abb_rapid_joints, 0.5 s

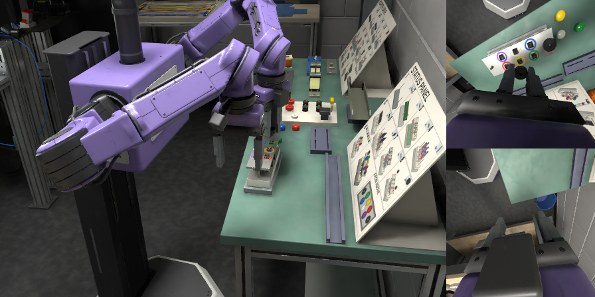R joints 123 64 83 114 -18 -133 7, 420 -259 182, 0 0 -100, 100 6 0, 70. L joints 131 14 69 95 -22 -95 69, 428 -16 137, 0 0 -100, 49 87 0, 27. Torso joints 655. Camera 662 -1039 672, -29 82 -49, 95 31 -4
T_ROB_R: MoveAbsJ [123.4,64.0,83.1,113.7,-18.2,-132.8,7.0], vmax, fine, tool0;
T_ROB_R: g_MoveTo 69.7;
T_ROB_L: MoveAbsJ [131.1,13.5,68.5,95.4,-21.9,-94.8,68.9], vmax, fine, tool0;
T_ROB_L: g_MoveTo 26.7;
Set_torso [654.9];

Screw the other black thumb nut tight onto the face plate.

T_ROB_R: MoveAbsJ [123.5,64.0,83.1,113.6,-18.1,-132.8,7.0], vmax, fine, tool0;
T_ROB_L: MoveAbsJ [136.4,-2.2,64.0,84.7,-12.9,-88.9,98.0], vmax, fine, tool0;
T_ROB_L: g_MoveTo 14.7;
